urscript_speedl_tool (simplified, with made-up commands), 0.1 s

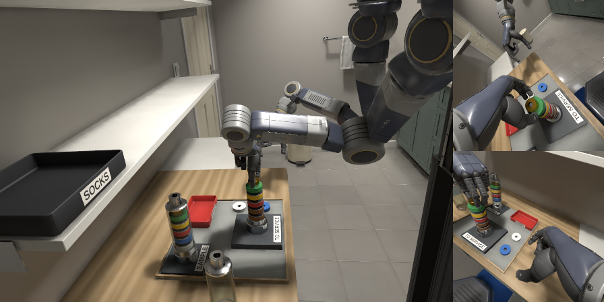R 119 452 995, 3 91 -42, -100 0 -6, 44, tips 15 7 125, 16 87 126, 6 44 74, -10 40 66, -21 39 60. L 35 426 766, -1 100 0, -20 -1 -98, 38, tips 15 -20 124, 24 -73 125, 6 -73 125, -10 -40 66, -21 -39 60. Base. Camera 632, -4 40 92, 99 10 0

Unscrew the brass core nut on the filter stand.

right: speedl(in_tool([0.000, 0.000, 0.000, 0.00, 0.00, 0.00]), a=5)
right: rq_move(138)
right: set_thumb([0.000, 0.000, 0.000])
right: set_index([0.000, 0.000, 0.000])
right: set_middle([0.000, 0.000, 0.000])
right: set_ring([0.000, 0.000, 0.000])
right: set_little([0.000, 0.000, 0.000])
left: speedl(in_tool([0.000, 0.000, 0.000, 0.00, 0.00, 0.00]), a=5)
left: rq_move(188)
left: set_thumb([0.000, 0.037, -0.010])
left: set_index([0.000, -0.067, -0.010])
left: set_middle([0.000, -0.069, -0.010])
left: set_ring([0.000, 0.000, 0.000])
left: set_little([0.000, 0.000, 0.000])
set_base([0.000, 0.000, 0.00])
